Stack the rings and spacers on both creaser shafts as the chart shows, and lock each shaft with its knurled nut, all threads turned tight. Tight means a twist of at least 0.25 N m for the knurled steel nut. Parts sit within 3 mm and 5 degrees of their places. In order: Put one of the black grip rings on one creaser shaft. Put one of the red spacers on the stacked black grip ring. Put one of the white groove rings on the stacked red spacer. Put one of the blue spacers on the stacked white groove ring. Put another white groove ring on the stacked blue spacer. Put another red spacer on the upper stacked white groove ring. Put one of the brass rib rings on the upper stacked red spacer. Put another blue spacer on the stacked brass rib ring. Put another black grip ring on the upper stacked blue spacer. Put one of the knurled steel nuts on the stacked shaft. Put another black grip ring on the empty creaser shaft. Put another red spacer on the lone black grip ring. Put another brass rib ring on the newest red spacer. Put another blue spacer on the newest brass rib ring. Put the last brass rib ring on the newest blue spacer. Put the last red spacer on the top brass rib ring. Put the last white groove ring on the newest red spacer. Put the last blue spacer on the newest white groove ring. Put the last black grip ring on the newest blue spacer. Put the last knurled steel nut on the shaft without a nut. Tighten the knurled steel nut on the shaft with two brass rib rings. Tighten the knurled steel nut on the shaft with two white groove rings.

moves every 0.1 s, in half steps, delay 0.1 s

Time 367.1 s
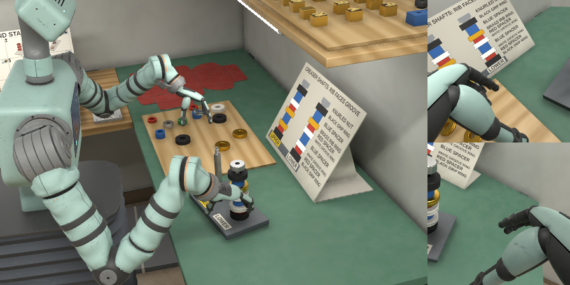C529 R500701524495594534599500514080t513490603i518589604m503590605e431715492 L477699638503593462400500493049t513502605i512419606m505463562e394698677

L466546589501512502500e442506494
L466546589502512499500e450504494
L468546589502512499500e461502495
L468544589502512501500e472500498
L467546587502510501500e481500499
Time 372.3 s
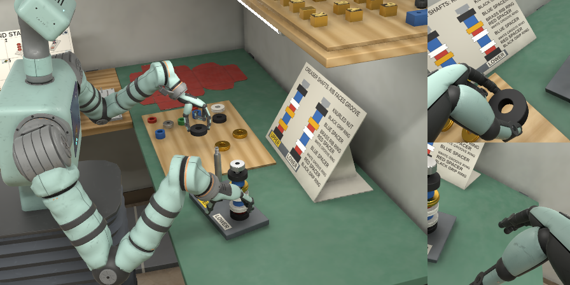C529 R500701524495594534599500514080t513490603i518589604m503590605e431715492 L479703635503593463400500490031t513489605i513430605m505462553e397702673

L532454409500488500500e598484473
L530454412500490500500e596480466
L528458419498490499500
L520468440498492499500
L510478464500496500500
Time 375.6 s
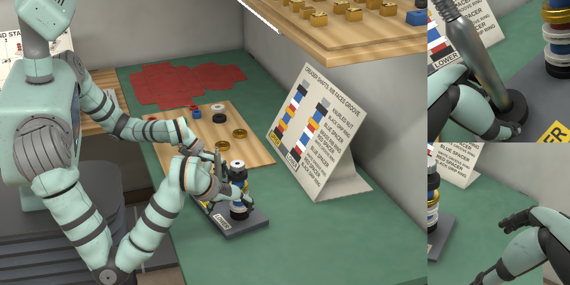C529 R500701524495594534599500514080t513490603i518589604m503590605e431715492 L493731593509592461403500477031t513489605i513430605m505462552e413709655

L498502501
hold
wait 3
Lt500491499i500509499
L498498501t500499500i500501500
Lt500501500i500499500
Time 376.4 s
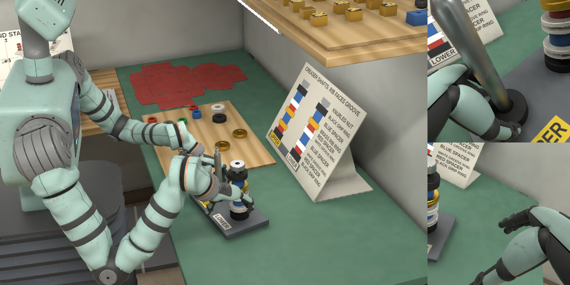C529 R500701523495594534599500514080t513490603i518589604m503590605e431715492 L493734593509592461403500477031t513489604i513429605m505462552e412709655

Lt500502500i500499500
Lt500502500i500498500
L498492501t500502500i500498500
L496482509t500507500i500494500m500501504
L494470521t500506500i500496500m500502506
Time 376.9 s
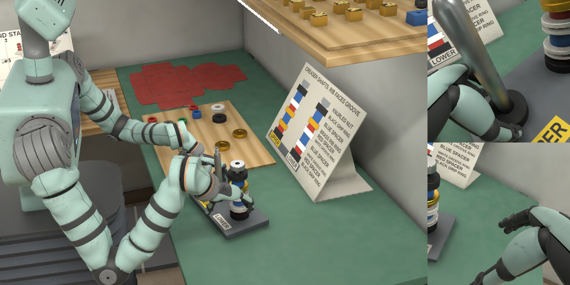C529 R500701523495594534599500514080t513490603i518589604m503590605e431715492 L493733594509592461403500477036t512493605i513426605m505462552e412709655

L488450539i500498500m500501507
L483432557m500500505
L476424567m500500504
L471424573e487456569
L468426574500502500500m500500502e480448573
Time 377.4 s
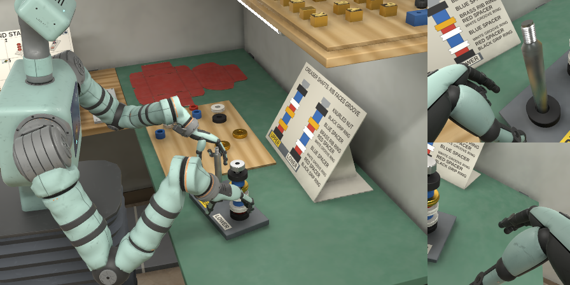C529 R500701524495594534599500514080t513490603i518589604m503590605e431715492 L489717608509592461403500477042t512498605i512423605m505464561e410704665

L464428575501504502500e470446569
L460430578
L460432578500502500500
L461436580500502500500
L458442583e433438549
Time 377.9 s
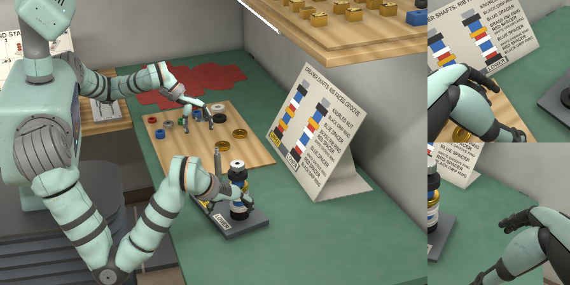C529 R500701524495594534599500514080t513490603i518589604m503590605e431715492 L479698629508592461402500479042t512498605i512423605m505464562e400688684

L455454588502502501500e421450536
L452466591502504501500e414462521
L450482594e411484503
L451498596500502500500e416504489
L451514596e423516481
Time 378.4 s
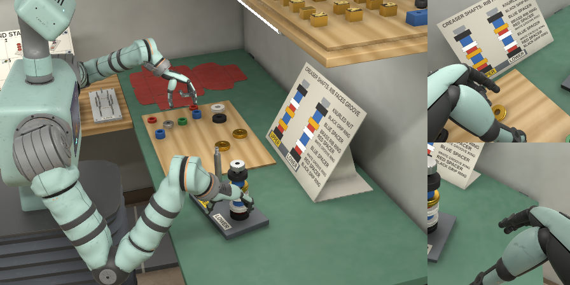C529 R500701524495594534599500514080t513490603i518589604m503590605e431715492 L466689655507592461402500482042t512498605i512423605m505464562e378677692

L450526594502502499500e434522475
L452536591502502501500e443528471
L454544591
L453546589502502501500
L451546587
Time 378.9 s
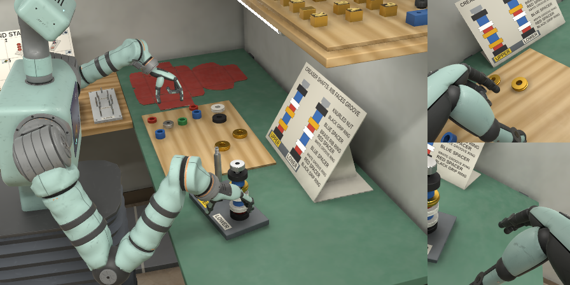C529 R500701524495594534599500514080t513490603i518589604m503590605e431715492 L453698680506592462401500484042t512498605i512423605m505464562e360683685

L453546587502502499500e482518480
L453548589e493520483
L453548587e500512492
L451546587502502501500e506506498
L451546587e513504502
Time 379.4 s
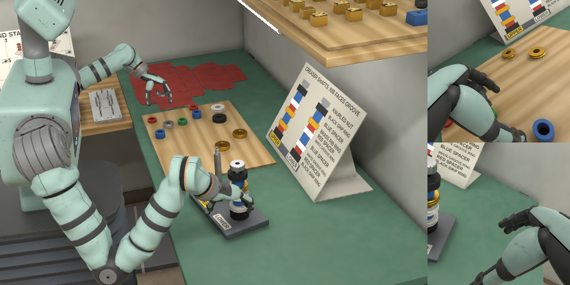C529 R500701524495594534599500514080t513490603i518589604m503590605e431715492 L441712705506592462401501486042t512498605i512423605m505464562e356687680

L452548585502502501500e521502506
L459554573e527506507
L467556558e529510506
L479548533
L491536511
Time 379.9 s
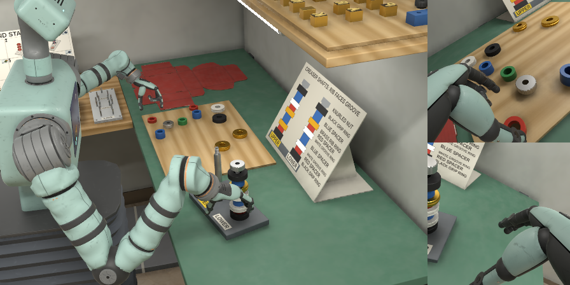C529 R500701524495594534599500514080t513490603i518589604m503590605e431715492 L430726725505592462401501488042t512498605i512423605m505464562e362689682

L496518501
hold
hold
L497498497
L498500499t500498500i500503500
L499506498t500496500i500505500
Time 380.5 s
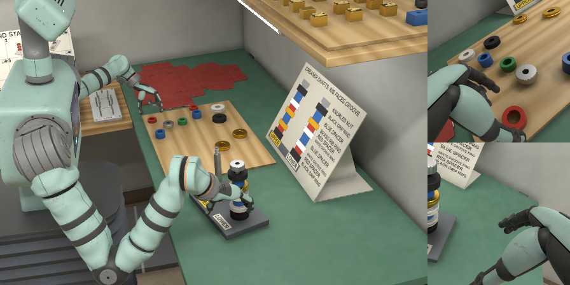C529 R500701524495594534599500514080t513490603i518589604m503590605e432715492 L430730725505593463401500488042t512498605i512423605m505464562e364690681

L499514496
L497520497t500496500i500505500
L497522497t500497500i500505500
L499518498t500497500i500505500
L499514498t500497500i500505500
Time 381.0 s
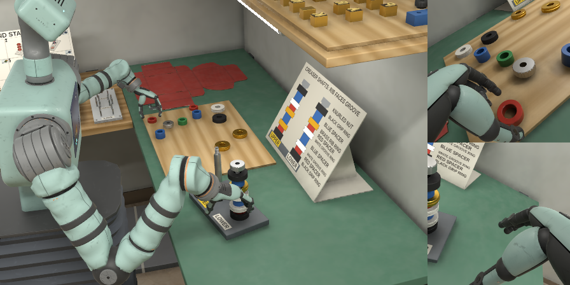C529 R500701524495594534599500514080t513490603i518589604m503590605e432715492 L430735725505593463401500488034t512494605i513430605m505464562e365692680

Lt500496500i500505500
L498500499t500496500i500505500
Lt500496500i500505500
Lt500496500i500505500
Lt500496500i500505500
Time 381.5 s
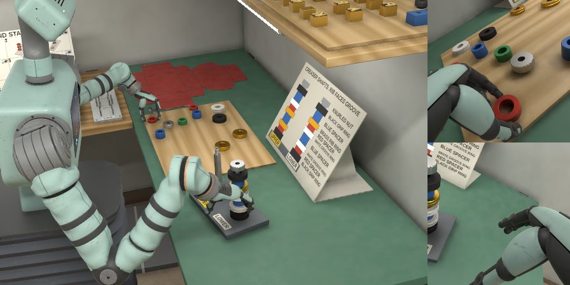C529 R500701524495594534599500514080t513490603i518589604m503590605e432715492 L430738725505593463401500488026t512489605i513437605m505464562e366693680

L499494498t500496500i500505500
Lt500495500i500506500
Lt500497499i500504499
L498494499t501492499i501508498m500500498
Lt501487497i502513496m500500497
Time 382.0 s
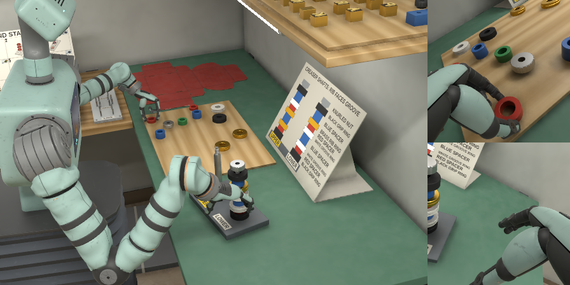C529 R500701524495594534599500514080t513490603i518589604m503590605e432715492 L430737725505593463401500488020t512486605i512442606m505464562e366693680

L499494498t501486497
L499492496t501485497i502514496m500500497
L499480496m500500497
L501464496
L506446484m500500497
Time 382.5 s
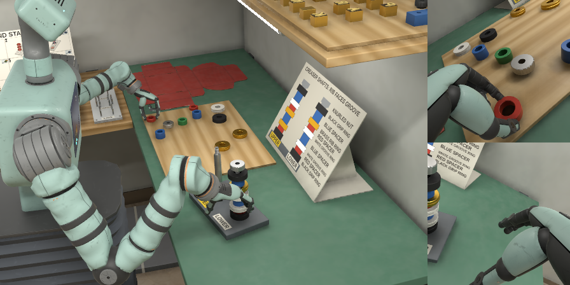C529 R500701524495594534599500514080t513490603i518589604m503590605e432715492 L430735725505593463401500488019t512484604i513443605m506463558e365692680

L515438466
L529446442500500500500
L541460419m500500498e480510483
L546468409500498500500e488516481
L550468406e492512486
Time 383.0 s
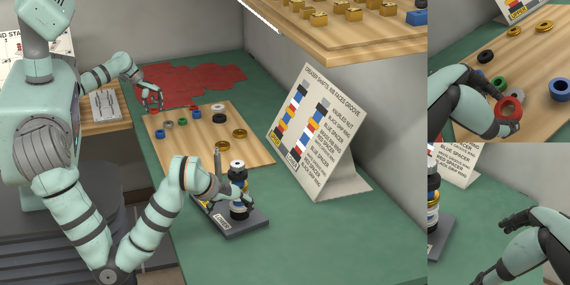C529 R499701524495594534599500514080t513490603i518589604m503590605e431715492 L436722713504593464401500488019t512484604i513443605m506463555e358690679

L549470404498498499500m500499499e498508492
L549470404e505508494
L549468404498498499500e513508500
L549468404e520506505
L549470404499498498500e529506508
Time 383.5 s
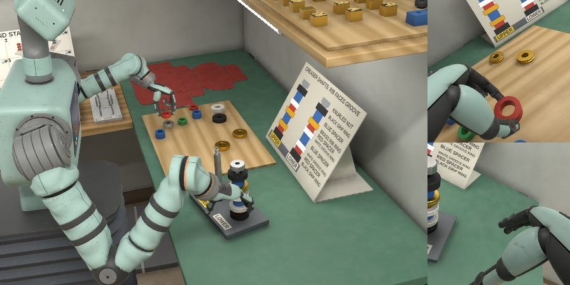C529 R500701524495594534599500514080t513490603i518589604m503590605e431715492 L450714687505593463401499485019t512484604i513443605m506462553e359693677

L550468406e538504510
L550468406e550504513
L550468406500498500500e560502514
L549468404e571502515
L549468404498498499500e579502512
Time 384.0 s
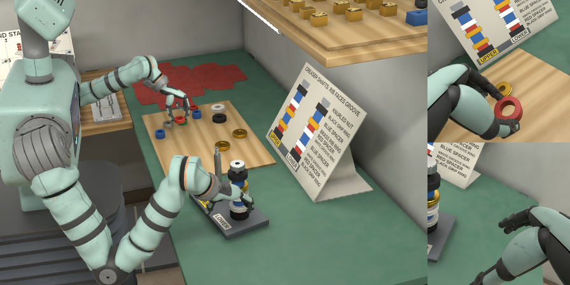C529 R500701524495594534599500514080t513490603i518589604m503590605e431715492 L464707661506593464401500484019t512484604i513443605m506462553e370693680

L547470405498498499500e587502506
L547468405e598500498
L547466403499498498500e604498490
L544468402e609498481
L542468402500498500500e612498469
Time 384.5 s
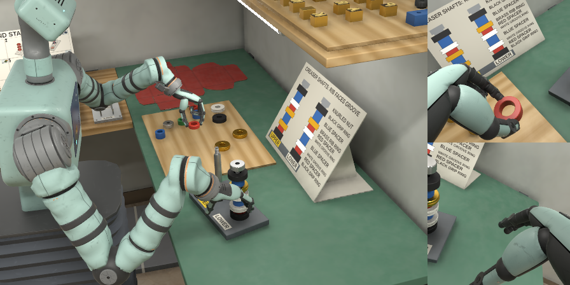C529 R500701524495594534599500514080t513490603i518589604m503590605e431715492 L477699635507593463402500482019t512484604i513443605m506462553e395693681

L542468402500498500500e611494459
L539468407e603490453
L533472415499498498500e588490451
L523478435e565492460
L513484459e540494472
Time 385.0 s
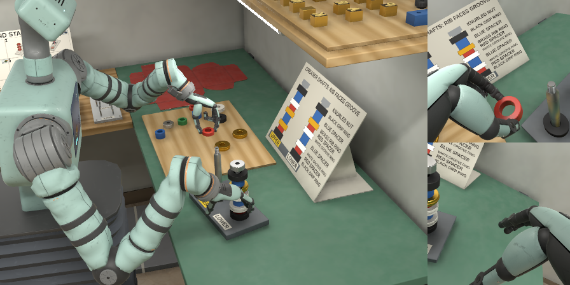C529 R500702524495594534599500514080t513490603i518589604m503590605e431715492 L489692609507593464402500480019t512484604i513443605m506462553e424691670

L505490480
hold
hold
hold
hold
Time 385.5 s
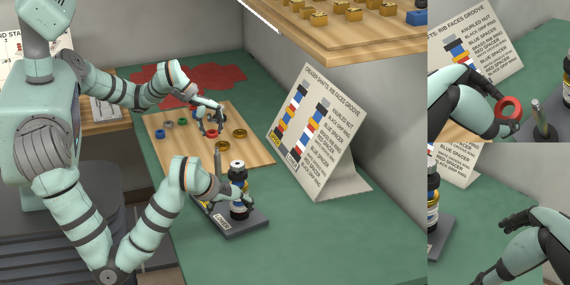C529 R500701524495594534599500514080t513490603i518589604m503590605e431715492 L491690603508593464402500480019t512484604i513443605m506462553e430690667

L503498489498500501500
L505498476
L508500462496500499500
L510506455495500497500
L507520469498500499500
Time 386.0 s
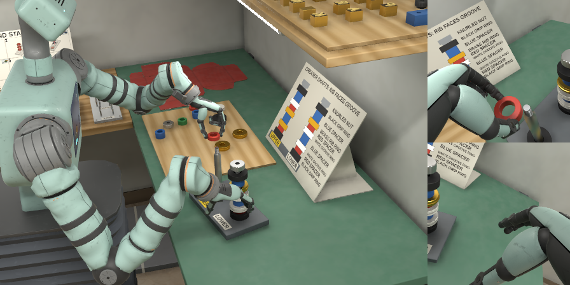C529 R500701524495594534599500514080t513490603i518589604m503590605e431715492 L492690598508592462402500480019t512484604i513443605m506462553e432690663

L502534487
L497542497
L496544501
L498554501
L498564501
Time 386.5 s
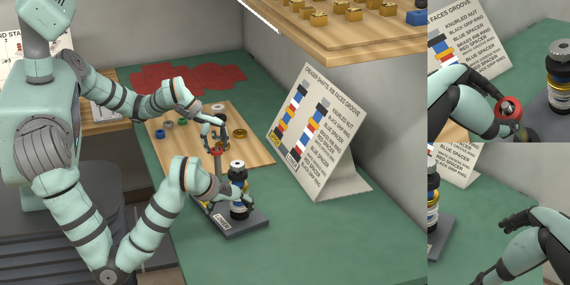C529 R500701524495594534599500514080t513490603i518589604m503590605e431715492 L494700594508592461402500480019t512484604i513443605m506462553e429696660

L498574501
L498582501
L496582501
L496572501
L498550501
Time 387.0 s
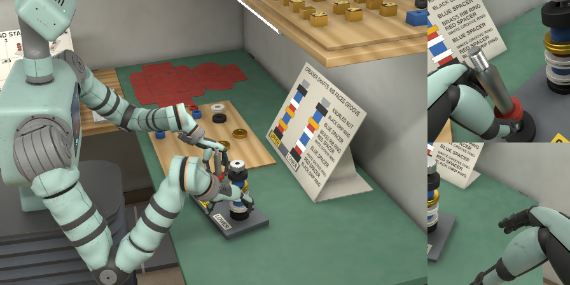C529 R500701523495594534599500514080t513490603i518589604m503590605e431715492 L494722594508592461402500480019t512484604i513443605m506462553e418704659

L498530499
L498512499
L498500501
hold
hold
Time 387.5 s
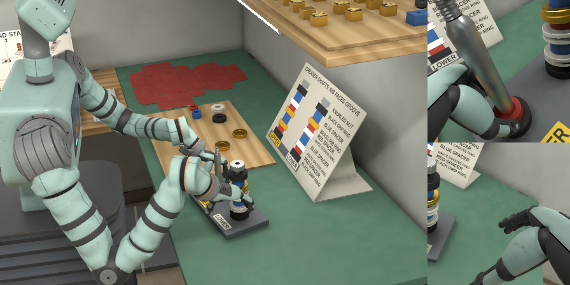C529 R500701523495594534599500514080t513490603i518589604m503590605e431715492 L494730594508592461402500480019t512484604i513443605m506462553e415706658

L498498501t501489498i502511497
Lt500496500i500504500
Lt500501500i500499500
Lt500501500i500499500
Lt500502500i500498500
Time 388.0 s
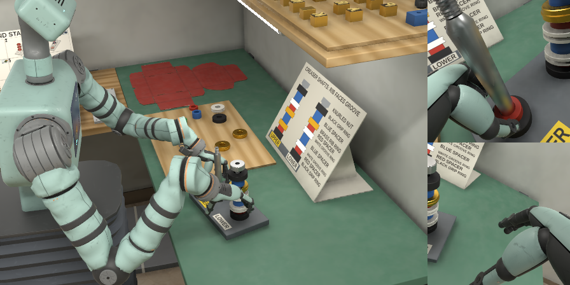C529 R500701523495594534599500514080t513490603i518589604m503590605e431715492 L494731594508592461402500480021t512485604i512442606m506462553e415706658

L498494501t500502500i500498500
L496484509t500506500i500493500m500500501
L494470521t500510500i500487500m500501505
L490452538t500514500i500483500m500501506
L490438557i500487500m500501506
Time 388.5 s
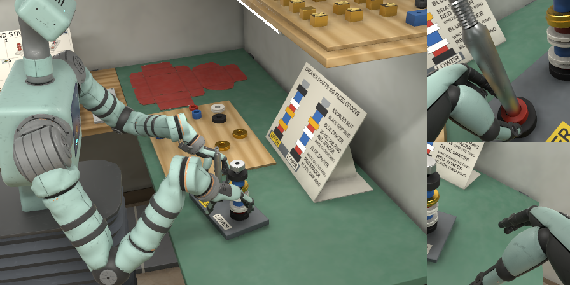C529 R500701523495594534599500514080t513490603i518589604m503590605e431715492 L493727596508592461402500480030t512491604i512434606m506463555e415705660

L493446575500494500500t500505500m500500505
L499464590500488500500
L503486597501484502500
L509502602502480501500
L510510604502478501500
